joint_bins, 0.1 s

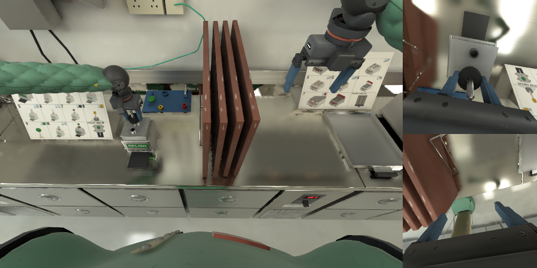R joints 65 60 -46 139 98 -114 75, 508 -269 1346, 0 0 -100, 0 -100 0, 110. L joints 90 60 -113 117 -101 69 57, 649 312 1043, 0 0 -100, 4 100 0, 48. Torso joints 904. Base. Camera 136 1 1653, 58 1 -82, 2 -100 0

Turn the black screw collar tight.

128 128 128 128 128 128 128 255 128 127 127 127 129 128 86 97 129 128 128 128
